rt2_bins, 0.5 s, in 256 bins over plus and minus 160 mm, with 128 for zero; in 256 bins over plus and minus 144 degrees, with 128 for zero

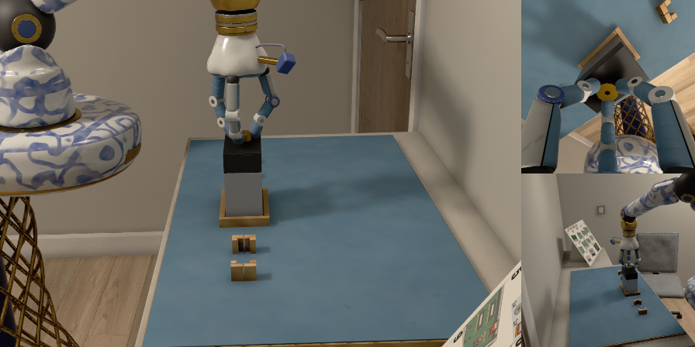R 473 -81 145, 1 0 -100, -82 -58 -1, 21, tips 0 -20 146, 16 10 146, -15 8 146. Camera 777 -1006 471, -26 89 -38, 96 28 -2

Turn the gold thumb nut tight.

0 128 127 128 128 128 74 243 128 128 128 128 128 128 128 128 128
